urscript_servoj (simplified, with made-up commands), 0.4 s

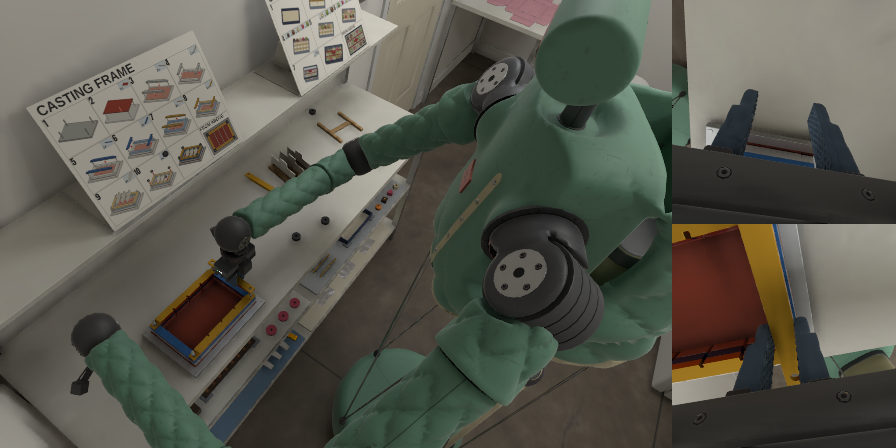R joints 33 24 -59 104 40 -99 85, 640 -15 917, 1 0 -100, -42 -91 0, 19. L joints 39 38 -49 86 52 -91 -82, 815 301 936, 0 0 -100, 90 -43 0, 46. Torso joints 941. Base. Camera 389 625 2027, 1 -63 -78, -98 -15 12
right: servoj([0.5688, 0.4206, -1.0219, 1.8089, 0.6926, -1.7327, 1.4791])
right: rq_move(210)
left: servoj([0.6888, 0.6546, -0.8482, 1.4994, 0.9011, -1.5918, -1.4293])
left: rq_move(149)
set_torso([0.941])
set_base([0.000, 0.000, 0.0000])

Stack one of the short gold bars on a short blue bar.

right: servoj([0.5657, 0.4173, -1.0213, 1.7944, 0.6931, -1.7308, 1.4801])
right: rq_move(255)
set_base([0.000, 0.000, -0.0001])
